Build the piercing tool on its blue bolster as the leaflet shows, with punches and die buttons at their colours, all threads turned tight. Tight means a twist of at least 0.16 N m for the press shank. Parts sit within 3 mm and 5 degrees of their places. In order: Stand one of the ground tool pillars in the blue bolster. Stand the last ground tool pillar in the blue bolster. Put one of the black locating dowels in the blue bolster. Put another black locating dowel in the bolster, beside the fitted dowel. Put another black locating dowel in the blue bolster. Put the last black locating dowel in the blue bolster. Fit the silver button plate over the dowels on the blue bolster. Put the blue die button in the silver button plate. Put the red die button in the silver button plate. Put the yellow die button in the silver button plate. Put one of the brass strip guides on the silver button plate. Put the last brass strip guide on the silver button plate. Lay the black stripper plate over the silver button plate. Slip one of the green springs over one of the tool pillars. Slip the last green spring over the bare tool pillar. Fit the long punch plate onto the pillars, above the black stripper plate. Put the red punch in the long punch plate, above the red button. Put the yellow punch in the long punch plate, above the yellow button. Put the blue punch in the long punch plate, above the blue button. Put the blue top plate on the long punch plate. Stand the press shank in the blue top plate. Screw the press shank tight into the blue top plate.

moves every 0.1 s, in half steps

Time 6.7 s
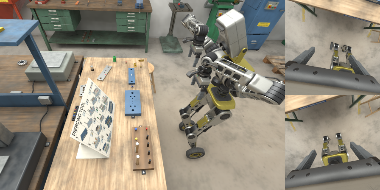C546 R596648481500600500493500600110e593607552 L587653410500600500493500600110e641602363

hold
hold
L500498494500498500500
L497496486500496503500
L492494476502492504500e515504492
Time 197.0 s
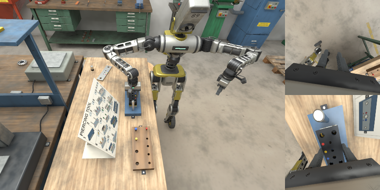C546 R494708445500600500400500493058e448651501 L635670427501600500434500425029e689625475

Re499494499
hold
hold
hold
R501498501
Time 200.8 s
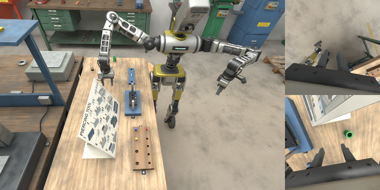C546 R443697462500600500400500492054e454601521 L635670427500600500434500425029e689625475

R410482485500500500500
R429484483
R450490484
R470494489
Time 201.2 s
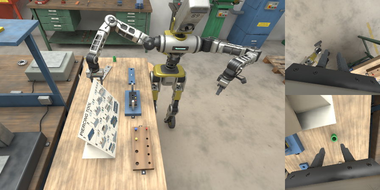C546 R427694459500600500400500492051e451606519 L635670427501600500434500425029e689625475

hold
hold
hold
R500512500
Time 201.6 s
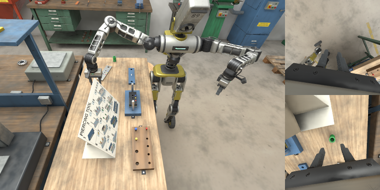C546 R426693458500600500400500492051e451607519 L635670427501600500434500425029e689625475

R499524501
R501540501
R501550501
R501556501
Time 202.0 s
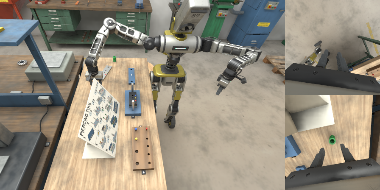C546 R426701459500600500400500492051e449610517 L635670427501600500434500425029e689625475

R500554500
R501554501
R501550501
R500546500
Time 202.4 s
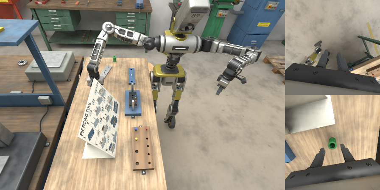C546 R426712459500600500400500492051e447616514 L635670427501600500434500425029e689625475

R500540500
R500532500
R499524501
R500514500
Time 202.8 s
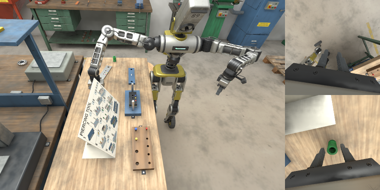C546 R426720459500600500400500492051e446620512 L635670427501600500434500425029e689625475

hold
hold
R500500500500500500460
R500500500500500500460
R500500500500500500460
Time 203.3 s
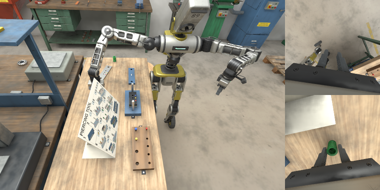C546 R426720459500600500400500492031e446620512 L635670427501600500434500425029e689625475

R500500500500500500490
R500500500500500500490
R500500500500500500490
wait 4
R500484500
R500466500
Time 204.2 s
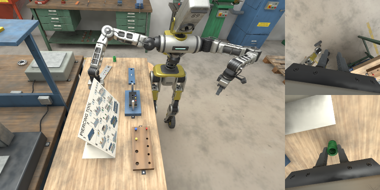C546 R426718459500600500400500492030e447620512 L635670427501600500434500425029e689625475

R501446499
R501434499
R501426499
R506428500e513458515
